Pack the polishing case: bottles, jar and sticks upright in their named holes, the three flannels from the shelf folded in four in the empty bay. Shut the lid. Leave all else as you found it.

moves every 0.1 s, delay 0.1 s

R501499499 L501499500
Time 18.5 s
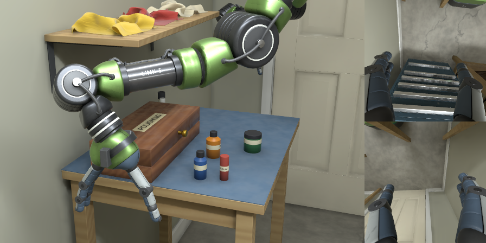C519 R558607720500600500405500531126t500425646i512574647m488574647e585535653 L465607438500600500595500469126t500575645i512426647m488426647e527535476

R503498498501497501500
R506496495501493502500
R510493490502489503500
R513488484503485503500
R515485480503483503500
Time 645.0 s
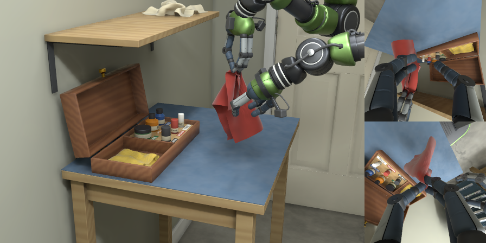C519 R532568564491599494560501420000t500493645i512504648m488506647e612542601 L536589530468571563411500455035t500527645i512475647m488475647e642514474

hold
hold
hold
hold
hold
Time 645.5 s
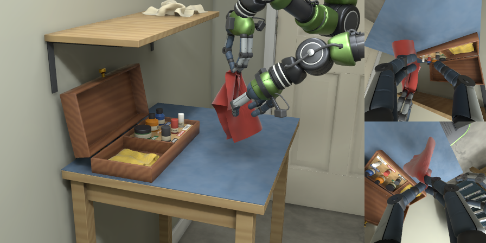C519 R532568564491599494560501420000t500493645i512504648m488506647e612542601 L536589530468571563411500455035t500527645i512475647m488475647e642514474

hold
hold
hold
hold
hold
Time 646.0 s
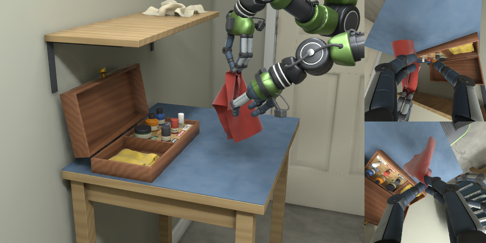C519 R532568564491599494560501420000t500493645i512504648m488506647e612542601 L536589530468571563411500455035t500527645i512475647m488475647e642514474

hold
L501499505501501500500t500495500i500505500m500506500
L501499510501503501500
L501498515502504501500t500495500i500505500m500506500
L501498519502505501500t500495500i500505500m500506500
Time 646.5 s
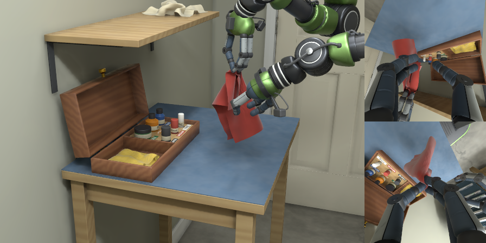C519 R532568564491599494560501420000t500493645i512504648m488506647e612542602 L536589533470570565409500458025t500522645i512479647m488480647e640515470

L502497521503505501500t500495500i500505500
L502497522503506501500t500497499i500503499m500504499
L502497523503506501500t500490497i500508498m500508497
L502497523502506501500t500499500i500501500m500500499
L502497523502506501500m500498501
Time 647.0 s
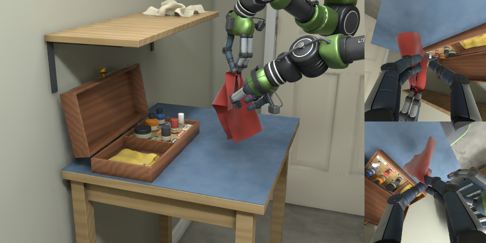C519 R532568563491599494560501420000t500493645i512504648m488506647e612542602 L536587542475567570406500466009t500513644i512487645m488488645e629518458

L502497522503506501500
L502498521503505501500
L502498519503505501500
L501498517502504501500
L501498513501503501500
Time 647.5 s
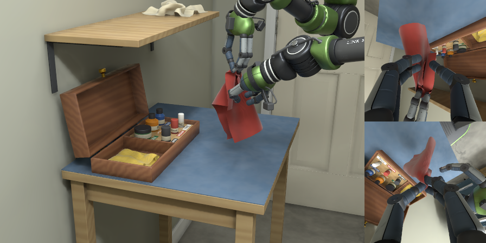C519 R532568564491599494560501420000t500493645i512504648m488506647e612542602 L537586551479564574404500473015t500517645i512485646m488484647e621521455

hold
L501499504500501500500
hold
hold
hold
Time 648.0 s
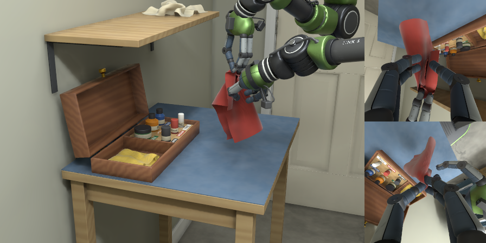C519 R532568564491599494560501420000t500493645i512504648m488506647e612542601 L537586553480563575403500475015t500517645i512485646m488484647e619522455

hold
L500500503
L499500507
L497500511
L496500513
L496500513
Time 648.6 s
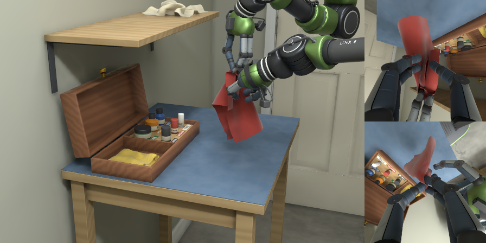C519 R532568564491599494560501420000t500493645i512504648m488506647e612542601 L536586556480563575403500475015t500517645i512485646m488484647e615523455

L497499513
L498499511
L498499509
hold
L500500503
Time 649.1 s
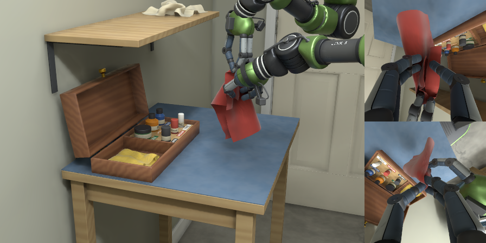C519 R532568564491599494560501420000t500493645i512504648m488506647e612542601 L534586560480563575403500475015t500517645i512485646m488484647e611526456

hold
hold
hold
hold
hold
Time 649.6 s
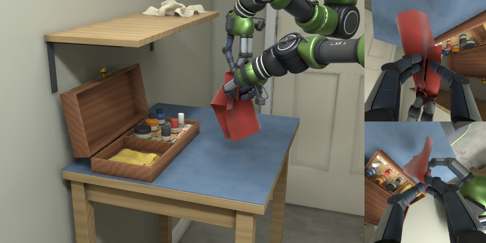C519 R532568564491599494560501420000t500493645i512504648m488506647e612542601 L534586560480563575403500475015t500517645i512485646m488484647e611526456

hold
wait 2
Lt500498501i500503501m500504500
Lt500496501i500504501m500506500
Lt500495500i500505500
Lt500494500i500506500m500506500
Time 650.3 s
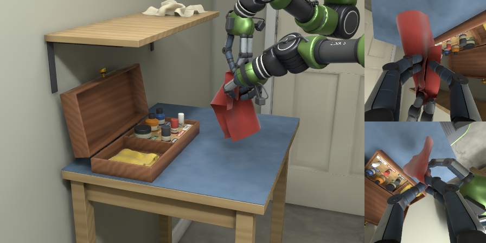C519 R532568564491599494560501420000t500493645i512504648m488506647e612542601 L534586560480563575403500475010t500514646i512487647m488488647e611526456

Lt500494500i500506500m500506500
Lt500494500i500506500m500506500
Lt500494500i500506500m500506500
Lt500494499i500507499m500506499
Lt500494498i500505498m500505498
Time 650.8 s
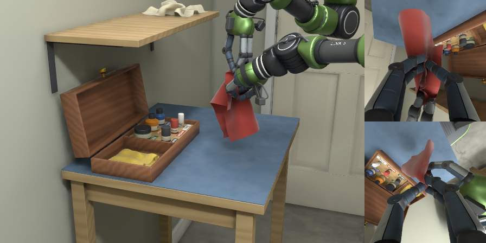C519 R532568564491599494560500420000t500493645i512504648m488506647e612542601 L534586560480563575403500475000t500508647i512493648m488494648e611526456

Lt500482491i500514493m500515493
Lt500473484i500522488m500522488
Lt500470480i500525486m500525485
Lt500472481m500524486
Lt500473482i500523487
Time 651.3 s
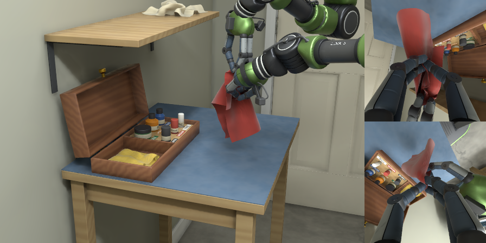C519 R532568564491599494560500420000t500493645i512504648m488506647e612542602 L534586560480563575403500475000t500505645i512496647m488496647e611526456

hold
hold
hold
hold
hold
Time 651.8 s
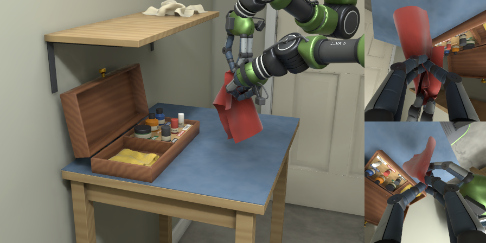C519 R532568564491599494560500420000t500493645i512504648m488506647e612542602 L534586560480563575403500475000t500505645i512496647m488496647e611526456

hold
hold
hold
hold
L500501500
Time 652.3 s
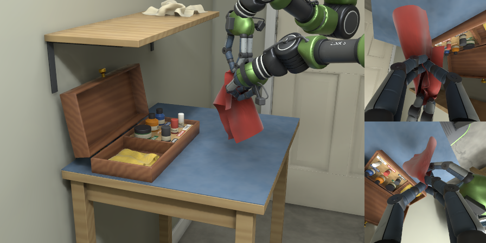C519 R532568564491599494560500420000t500493645i512504648m488506647e612542602 L534586560480563575403500475000t500505645i512496647m488496647e611526456

L500503498
L500504497
L500505496
L500505496
L500506496
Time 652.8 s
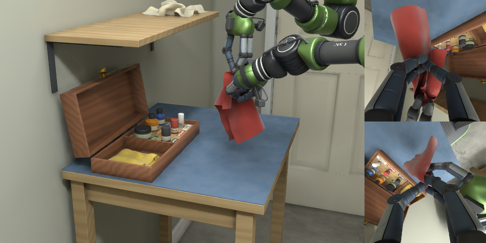C519 R532568564491599494560500420000t500493645i512504648m488506647e612542602 L534588559480563575403500475000t500505645i512496647m488496647e613526457

L500506496
Rt500514494 L500506496
Rt500518491i500482491m500485493 L501499501
R501499501t500519490i500480490m500484492
hold
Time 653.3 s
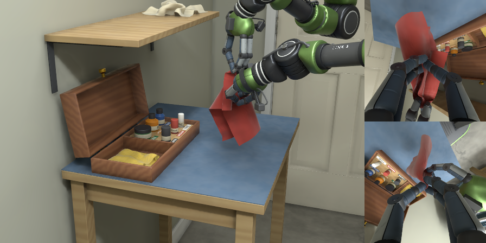C519 R532568564491599494560500420000t500493645i512505649m488506647e612542602 L534589558480563575403500475000t500504645i512496647m488496647e613526458

hold
hold
hold
Rt500516492i500483491m500486493
Rt500514494i500485493m500488495
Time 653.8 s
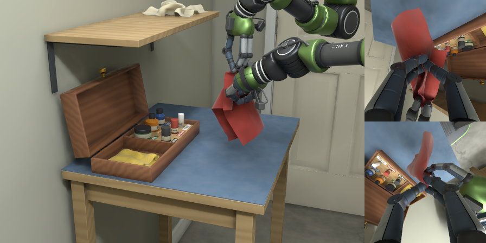C519 R532568564491599494560500420000t500493645i512505649m488506647e612542602 L534589558480563575403500475000t500504645i512496647m488496647e613526458

hold
hold
hold
hold
hold
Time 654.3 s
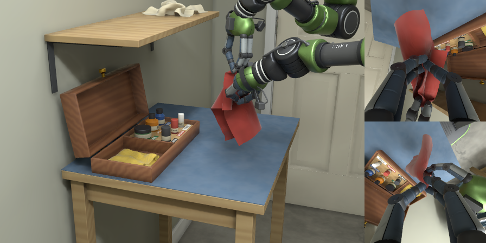C519 R532568564491599494560500420000t500494645i512505649m488507647e612542602 L534589558480563575403500475000t500504645i512496647m488496647e613526458

hold
hold
hold
hold
hold
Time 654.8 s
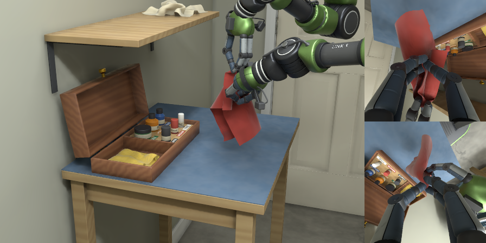C519 R532568564491599494560500420000t500494645i512505649m488507647e612542602 L534589558480563575403500475000t500504645i512496647m488496647e613526458

hold
hold
hold
hold
hold
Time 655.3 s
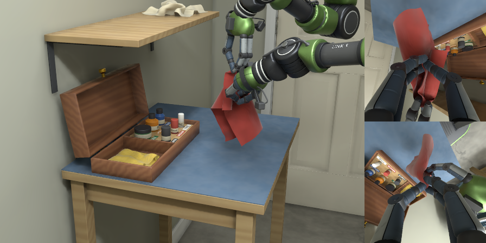C519 R532568564491599494560500420000t500494645i512505649m488507647e612542602 L534589558480563575403500475000t500504645i512496647m488496647e613526458

hold
hold
hold
hold
hold
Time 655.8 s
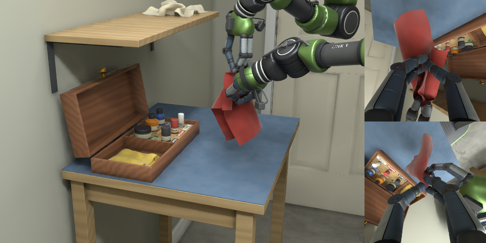C519 R532568564491599494560500420000t500494645i512505649m488507647e612542602 L534589558480563575403500475000t500504645i512496647m488496647e613526458

hold
hold
hold
hold
hold
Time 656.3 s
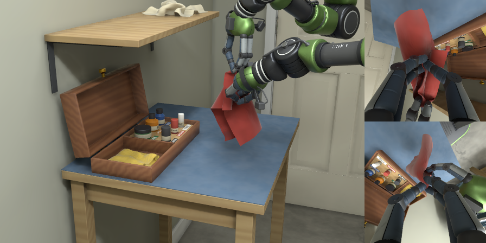C519 R532568564491599494560500420000t500494645i512505649m488507647e612542602 L534589558480563575403500475000t500504645i512496647m488496647e613526458

hold
hold
L500500499
L500500497501500500500
L499500495
L499500494
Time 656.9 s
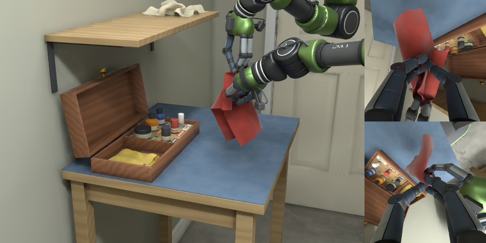C519 R532568564491599494560500420000t500494645i512505649m488507647e612542602 L534589557480563575403500475000t500504645i512496647m488496647e615525458

L498500494
Rt500515493i500484492m500487494 L498500495
Rt500517490i500481490m500484492 L498500495
Rt500520489i500479489m500482491 L499500494
R501500500t500523487i500477487m500480490 L501500500
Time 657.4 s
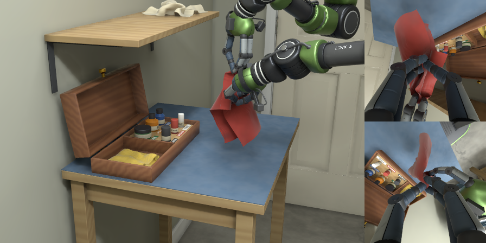C519 R532568564491599494560500420000t500494645i512505649m488507647e612542602 L533588555480562576403500475000t500504645i512496647m488496647e619525461

Rt500525485i500475486m500478488
R501499501
hold
hold
hold
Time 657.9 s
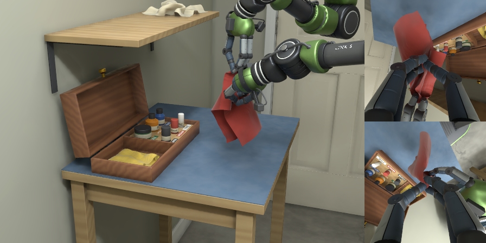C519 R532568564491599494560500420000t500494645i512505649m488506647e612542602 L533588555480563575403500475000t500504645i512496647m488496647e618525460

Rt500525484i500474485
Rt500527483i500473484m500476487 Li500522487m500523487
Lt500480488i500516491m500517491
Lt500496496i500502497m500503497
Lt500509500i500491499m500492499
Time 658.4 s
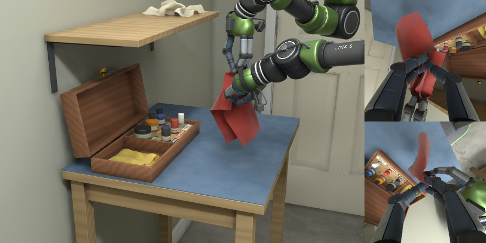C519 R532568564491599494560500420000t500494645i512505649m488506647e612542602 L533588555480563575403500475000t500505645i512496646m488496647e618525460

Lt500511501i500490500m500490500
Rt500525484i500475485m500478488 Lt500511502i500490501m500490501
Rt500520489i500479489m500482491 L501500501t500505501i500495501m500495501
Rt500514493i500484492m500487494 Lt500501500
Rt500513494i500485493m500488495 Lm500501500
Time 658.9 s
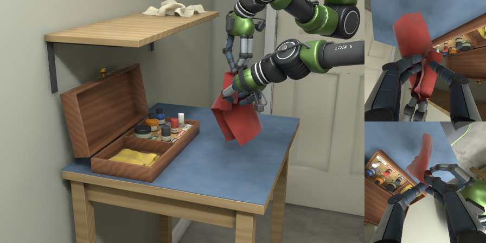C519 R532568564491599494560501420000t500494645i512505649m488506647e612542602 L533589555480563575403500475014t500516646i512485647m488485647e618525460

Li500501500
hold
hold
hold
L501499497
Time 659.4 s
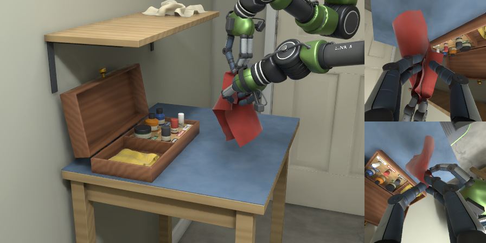C519 R532568564491599494560500420000t500494645i512505649m488507647e612542602 L533589555480563575403500475012t500516645i512486647m488486647e618525460

L502499494
L504499489
L505499487499500500500
L504500485498499500500
L503500485498498500500
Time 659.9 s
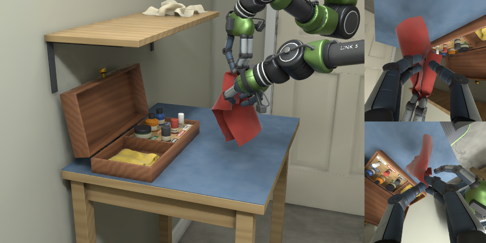C519 R532568564491599494560500420000t500494645i512505649m488507647e612542602 L534588551480563575403500474012t500516645i512486647m488486647e624523462

L502502485497497500500
L501503487497497499500
L499503490497497499500
L499502492498497499500
L500501495498498500500
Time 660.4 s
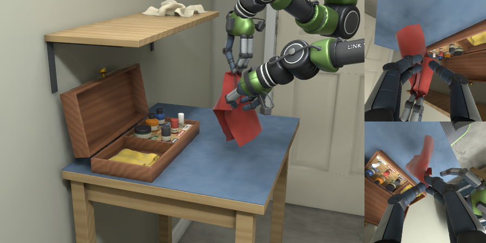C519 R532568564491599494560501420000t500494645i512505649m488507647e612542602 L534590545478566571405500470012t500516645i512486647m488486647e628521463

hold
hold
hold
hold
hold
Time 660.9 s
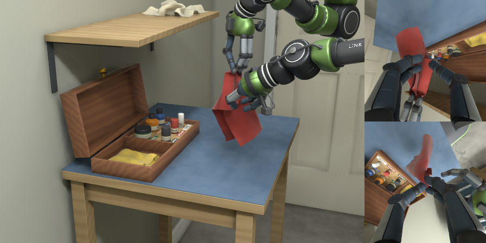C519 R532568564491599494560501420000t500494645i512505649m488507647e612542602 L534590545477567570405500469012t500516645i512486647m488486647e628521463

hold
hold
hold
hold
R500500500500497500500 L501500500t500503500i500496500m500496500
R500500500500494500500 L501500499t500507500i500492500m500492500
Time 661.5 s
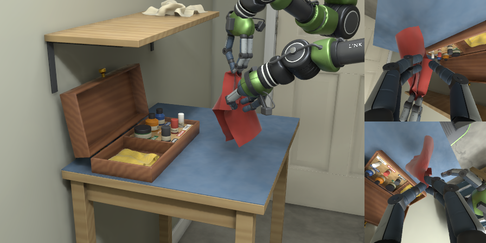C519 R532568564491599494560501420000t500494645i512505649m488507647e612542602 L534590545477567570405500469013t500516645i512486647m488486647e628521463

R501500501500490500500 L501500497t500507500
R501500501500488500500 L501500496
R501500502500486500500 L501500496
R501499502500486500500 L502500496500499500500
R501499501499486500500 L502500496
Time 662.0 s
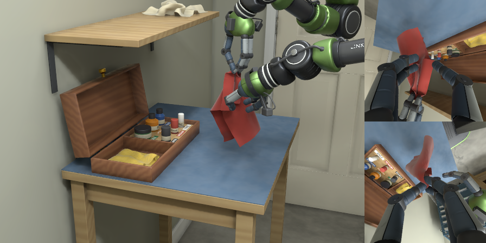C519 R532568564493600493572500431000t500494645i512505649m488507647e615542604 L534590543477567570405500469027t500523645i512479647m488478647e631520465

R501500501500486501500 L501500496
R500500501500485501500 L501500496
R500500501500485501500 L501500496
R501500501500485500500 L502500496
R501500501500486500500 L502499496499499500500
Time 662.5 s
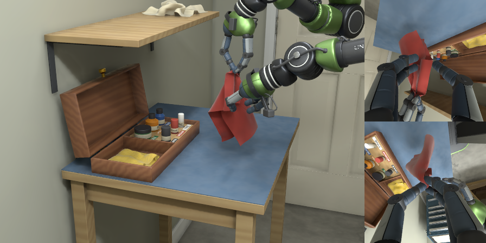C519 R532568564494599492585501448000t500494645i512504649m488507647e618542606 L535590541476567570405500468028t500523645i512478647m488478647e633519467

R501500501500486500500 L501500496
R500500501499486500500 L501500496
R500500501499486500500 L501500496
R500500501500486500500 L501500496
R501500501500486500500 L501500496
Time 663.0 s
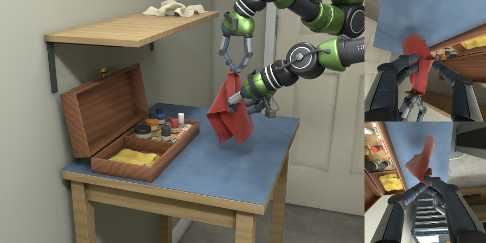C519 R532568564496599490594500467000t500494645i512504649m488507647e620542607 L535590539476568569405499468028t500523645i512478647m488478647e636518469

R501500501500485500500 L501500496500499500500
R500500501500485500500 L502500496
R500500501500486501500 L502500496
R500500501500486501500 L501500495
R501500501500486500500 L501500495
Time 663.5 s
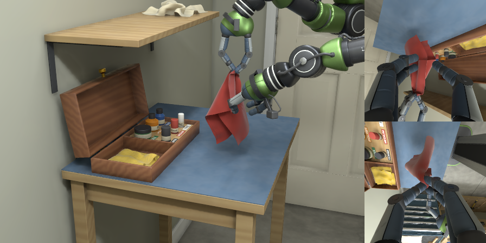C519 R532569564498599490599501489000t500494645i512504649m488507647e622541608 L536590538475568569406499467028t500523645i512478647m488478647e638517473

R501500501500486500500 L501500496
R500499501499488500500 L501500497500500499500
R500500501499490500500 L501500497
R500500501500492500500 L501500497
R501500500500495500500 L501500498500500500500
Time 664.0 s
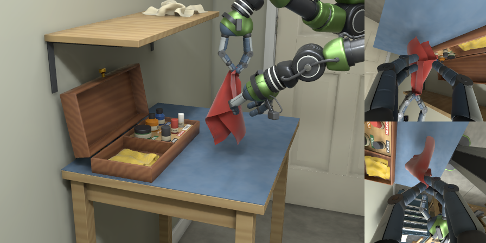C519 R532569565500599489600500507000t500494645i512504649m488507647e623541608 L536590536475568569406500466028t500523645i512478647m488478647e641517478

hold
hold
hold
hold
hold
